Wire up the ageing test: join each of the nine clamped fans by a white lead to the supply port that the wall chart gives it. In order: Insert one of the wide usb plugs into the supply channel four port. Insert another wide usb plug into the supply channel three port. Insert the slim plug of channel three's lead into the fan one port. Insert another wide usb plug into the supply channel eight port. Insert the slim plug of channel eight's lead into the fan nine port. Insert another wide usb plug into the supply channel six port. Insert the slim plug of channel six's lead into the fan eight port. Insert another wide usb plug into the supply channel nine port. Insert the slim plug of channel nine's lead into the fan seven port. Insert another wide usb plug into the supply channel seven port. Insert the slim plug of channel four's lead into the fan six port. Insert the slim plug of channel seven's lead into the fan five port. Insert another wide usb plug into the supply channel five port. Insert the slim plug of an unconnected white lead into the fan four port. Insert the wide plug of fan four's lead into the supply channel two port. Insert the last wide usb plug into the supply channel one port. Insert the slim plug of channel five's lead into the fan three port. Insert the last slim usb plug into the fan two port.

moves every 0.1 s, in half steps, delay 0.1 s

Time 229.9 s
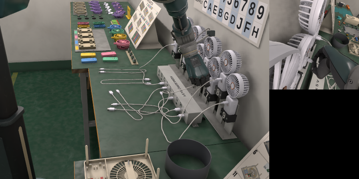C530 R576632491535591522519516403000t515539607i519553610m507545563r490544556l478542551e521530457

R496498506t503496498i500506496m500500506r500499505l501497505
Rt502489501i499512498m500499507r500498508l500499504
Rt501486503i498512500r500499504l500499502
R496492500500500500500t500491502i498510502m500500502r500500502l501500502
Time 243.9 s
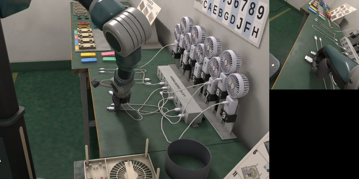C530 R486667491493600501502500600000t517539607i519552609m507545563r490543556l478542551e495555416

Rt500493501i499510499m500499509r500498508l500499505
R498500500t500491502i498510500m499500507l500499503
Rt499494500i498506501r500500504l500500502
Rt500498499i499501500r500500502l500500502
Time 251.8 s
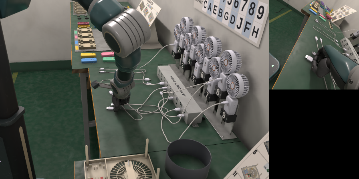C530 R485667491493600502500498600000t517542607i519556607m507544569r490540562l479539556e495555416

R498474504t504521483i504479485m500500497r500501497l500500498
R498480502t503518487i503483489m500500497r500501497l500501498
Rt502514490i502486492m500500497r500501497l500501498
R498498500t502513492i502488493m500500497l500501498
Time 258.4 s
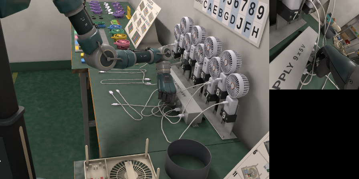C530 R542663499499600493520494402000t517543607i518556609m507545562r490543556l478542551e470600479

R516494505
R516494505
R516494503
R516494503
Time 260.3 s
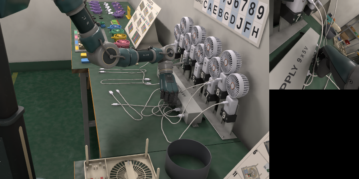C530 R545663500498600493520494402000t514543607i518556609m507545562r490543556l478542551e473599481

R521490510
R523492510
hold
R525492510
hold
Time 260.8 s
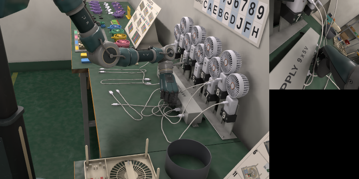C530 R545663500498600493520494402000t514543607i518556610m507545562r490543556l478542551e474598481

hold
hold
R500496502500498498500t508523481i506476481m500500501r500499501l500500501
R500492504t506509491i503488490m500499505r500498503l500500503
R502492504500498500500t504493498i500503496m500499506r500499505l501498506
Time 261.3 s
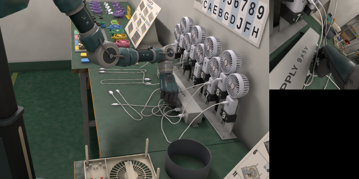C530 R544663500499600493520494402000t514543607i518556610m507545562r490543556l478542551e473599481

Rt503486499i499509498m500499507r500499505l501498507
Rt502484501i499509499m500500504
R500494502t501488502i499508501r500500502l500499503
R494486498t500497500i499505500m500500504r500500502
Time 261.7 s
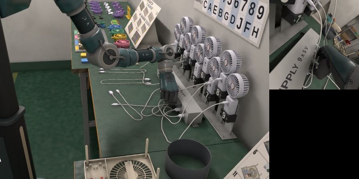C530 R545662500499600493521494402004t517534606i518562607m507544570r490541562l479540557e472599481

R482474494502498500500r500500502
R456466494506494499500i500499500r500500502
R434462502510490495500t500501500i500497500
R428470526521482490500r500499501
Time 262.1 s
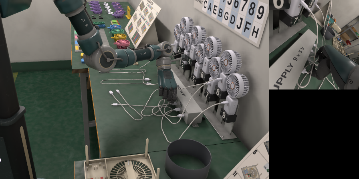C530 R543659500499600494522495403013t517528606i517568607m507544574r490541564l478539559e468601477

R437486555529472486500t500502500i500498500r500499501
R465502577533470489500t500504500i501495500e459510483
R497512588533472493500e499500490
R526522574527478494500i500496500e530492497
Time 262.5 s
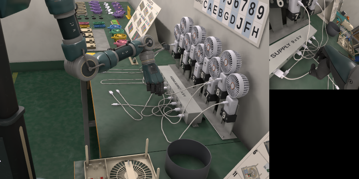C530 R529654509507599512537508408010t518530606i517565608m507544574r490540566l478539559e454606470

R540528554520484498500t500502500i500498500e538490507
R537524535512490499500t501502498i501496498m500500499l501500499e531492515
R526516522508494499500t500499500i500499500m499500500l501500500
R513506509t500501499i500497499
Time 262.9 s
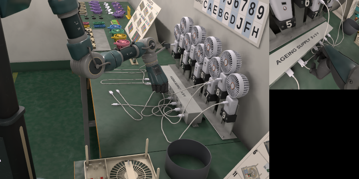C530 R536659525506595530551523417003t518534606i518560607m507544574r490540566l479539559e460604471

Rt499500501i499502501m500500501
hold
R498500498t500500501
hold
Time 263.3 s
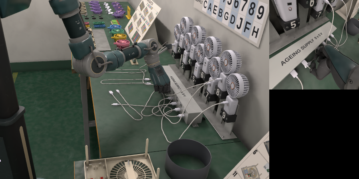C530 R538660526507595532552524418003t517534606i518560607m506543574r490540566l479539559e462604472

hold
hold
R502502500
R504506500502500498500
R504508502
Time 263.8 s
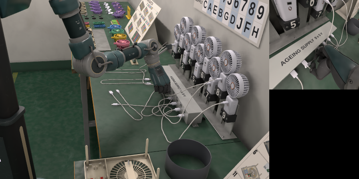C530 R538661526507595532552524418003t518534606i518560608m506544574r490540566l479539559e462604472

R504508500
R504508500502502500500
R504508500504502498500
R502508500502500498500
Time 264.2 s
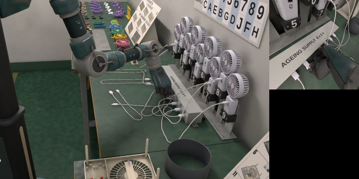C530 R540663527507594533552525418003t518534606i518560608m506544574r490540566l479539559e462604473

R498510498
R498508500
R498508500
R498508498
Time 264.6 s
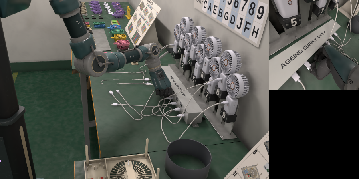C530 R540665527508594534552525418003t518534606i518560608m506544574r490540566l479539559e462604473

R496508498
R498506500
R498508500
R498498500
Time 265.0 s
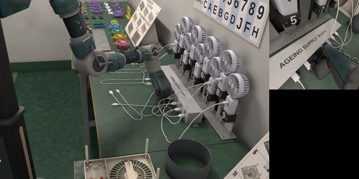C530 R540666527508594534552525418003t518534606i518560608m506544574r490540566l479539559e462604473

Rt500499501i500500501
hold
hold
hold
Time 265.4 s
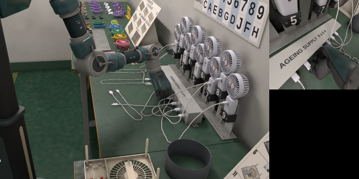C530 R540666527508594534552525418003t517534607i518560608m506544574r490540566l479539559e462604473

hold
R492498497
R487498493t500499500
R481498488
R477498486
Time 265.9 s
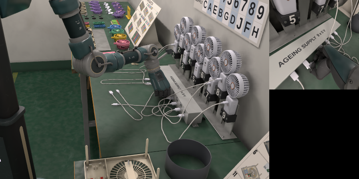C530 R539666526508594534552525419003t517534607i518560608m506544574r490540566l479539559e461604473

R477498486
R477498486
R479498488t500501500e493502483
R485496491e502500480
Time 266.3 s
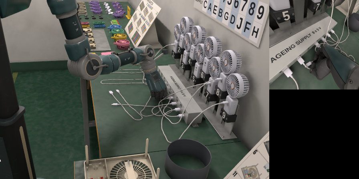C530 R534666524508594534552525418004t517533607i518560608m506544574r490540566l479539559e457605469

R494490496498492498500e509498483
R500480500494484496500t500498500i499502500
R498476496491478493500
R495478492489472491500
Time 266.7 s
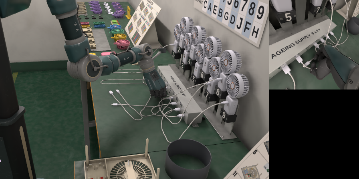C530 R533664523508595532559522422004t517533607i518561608m506544574r490540566l479539559e458605465

R495488490489468489500
R495496488489468489500
R493500487489468489500
R493502489491470489500
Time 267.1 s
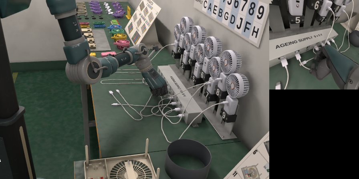C530 R532662521508596525576510436006t517532607i518562608m506544574r490540566l479539559e459604458

R495500494495482492500
hold
hold
hold
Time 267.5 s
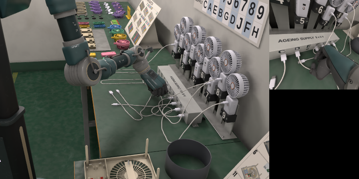C530 R532662519510597523583504445006t517532607i518562608m506544574r490540566l479539559e459603453

hold
R504500502500496500500
R509502507500492498500
R515504513498486496500
R519506518497482494500e526492500
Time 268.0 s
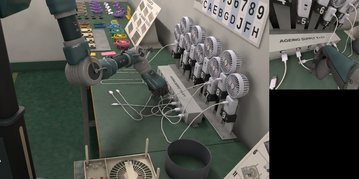C530 R533662520510597523585504447006t517532607i518562608m506544574r490540566l479539559e460603453

R517504515499484494500e524492500
R511504509498490496500e516494501
hold
hold
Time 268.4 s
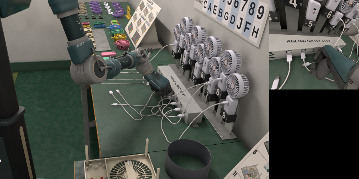C530 R537664523511597522590500456006t517532607i518562608m506544574r490540566l479539559e464602453

R498498500i500501499
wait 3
R498500500
R498506500
R498510500
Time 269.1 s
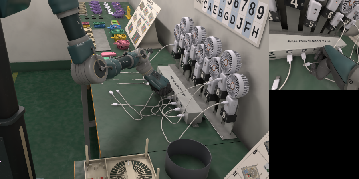C530 R537664524511597522590499457006t517532607i518562607m506544574r490540566l479539559e464602454

R500510500
R500510500
R498510500i500501501
R498496500
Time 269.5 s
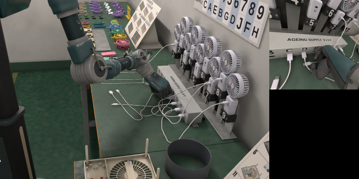C530 R537666524512597522590499456006t517532607i518562607m506544574r490540566l479539559e464602454

hold
hold
hold
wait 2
R494496499500494500500i500500499
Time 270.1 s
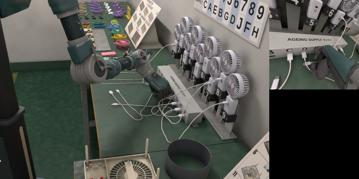C530 R536666524511597522590499457006t517532607i518562608m506544574r490540566l479539559e464602454

R490496501500486500500
R486498501500482500500
R486498503500480500500
R490498501502486500500i500500501
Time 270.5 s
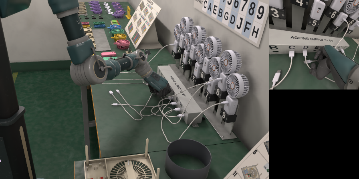C530 R535665524509597523594499466006t517532607i518562607m506544574r490540566l479539559e464601451

hold
hold
hold
R502498500498510498500t500498500i499502500
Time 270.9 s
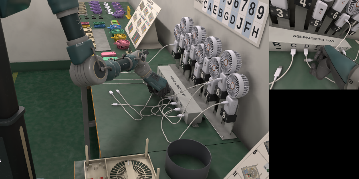C530 R534665524508597524595500470006t517532607i518563608m506544574r490540566l479539559e464601449

R504496500497520494500
R504496500497524492500
R504498498497524494500
R504498498496520496500
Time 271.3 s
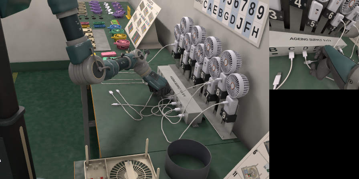C530 R535665524515597520590495457009t517530607i517564608m506544574r490540566l479539559e462602454

R502498498496514496500
R500498500498508496500
hold
R498498498500500500500
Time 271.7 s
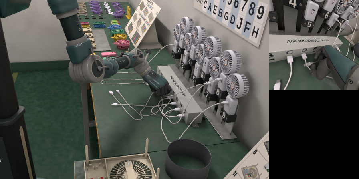C530 R536665524519597517586492449009t517530607i517564608m506544574r490540566l479539559e461604458

R498498498
R498500498
R498504500
R498508500
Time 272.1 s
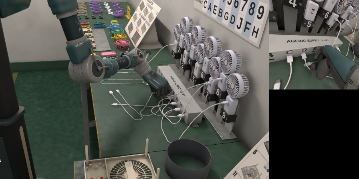C530 R536665524519597517586492449009t517530607i517564608m506544574r490540566l479539559e461604459

R498508500
R498508498
R498506498
R498498498i500500499
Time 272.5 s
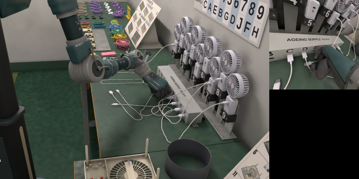C530 R537667524519597517586492449009t517530606i517564608m506544574r490540566l479539559e461604459

hold
hold
hold
hold
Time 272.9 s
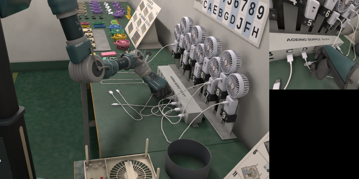C530 R537666524519597517586492449009t517530606i518564607m506544574r490540566l479539559e461604459

hold
R492498497502490504500
R486498497503480506500t500502500i500498500
R486498497505478508500t500504499i500497499m500500499
R486498497505478508500t501509496i502492496m500500497r500500497l500500498
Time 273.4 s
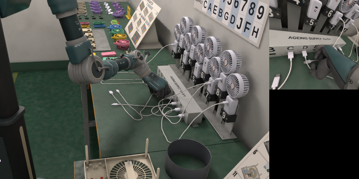C530 R535666524514597520590496457008t518531606i518564607m506543574r490540566l479539559e461603456

R488498497502476504500t500501500i500499500m499500500r500500501l500501500
R490498497500478502500t500504499i500496499m500500499r500500499l500501499
R494498499500486500500t499496502i499503502m500500502r500500502l500500501
R496500500r500500501
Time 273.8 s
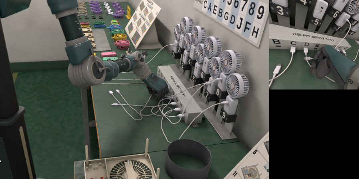C530 R533666524507597523596499472000t518536605i518559606m506543573r490540565l479540558e463601449

hold
Ri500501501
R498498500500502500500t501498500
R502496500502512502500i500501500
R506494502504524504500t500499500
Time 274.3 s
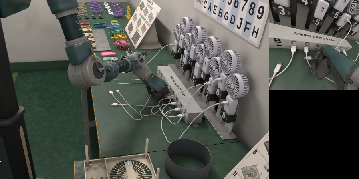C530 R533666524507597523596499473006t517532606i518562608m506543574r490540566l479539559e463601448

R510494505504530504500
R512496505502532504500
R508498505502528504500e505504539
R506498504502522502500
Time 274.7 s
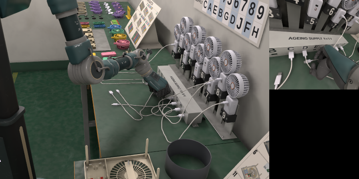C530 R535666525509597524589503454007t517531606i518563607m506543574r490540566l479539559e461603456

R504502500502514502500
R500506498
R498506498500500500500
R498506500
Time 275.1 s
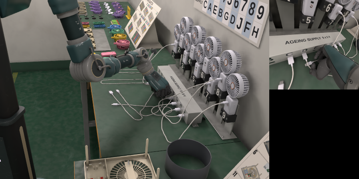C530 R536666525509597524583506444007t517531606i518563607m506543574r490540566l479539559e462603460

R498504500
R498506500
hold
R498504498t500499502
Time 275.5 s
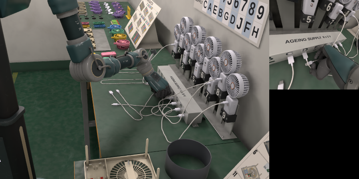C530 R536667525510597524583505445006t517532605i518563607m506543574r490540566l479539559e462603460

hold
hold
R497504494498494500500
R495504492496488500500t501499503
R495506490496482500500t500498503
